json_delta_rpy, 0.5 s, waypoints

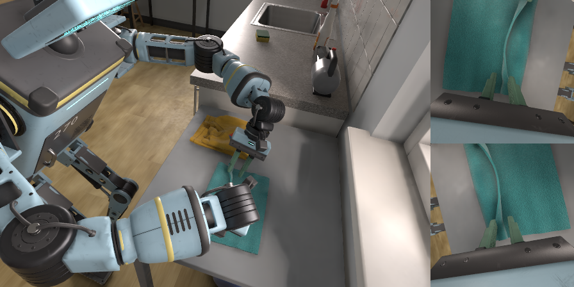R 597 -128 839, -22 37 -90, 97 -1 -24, 25. L 600 55 839, -23 -37 -90, -97 0 25, 25. Base. Camera 662 -496 1437, -18 72 -67, 95 31 8

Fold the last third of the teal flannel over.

{"right": {"position": {"x": 2.4, "y": -0.1, "z": 16.0}, "rotation": {"roll": -0.1, "pitch": -10.0, "yaw": 0.1}}, "left": {"position": {"x": 2.0, "y": 0.1, "z": 16.2}, "rotation": {"roll": -0.3, "pitch": -9.9, "yaw": 0.0}}, "base": {"forward": 0.1, "left": 0.2, "turn_left": 0.0}}
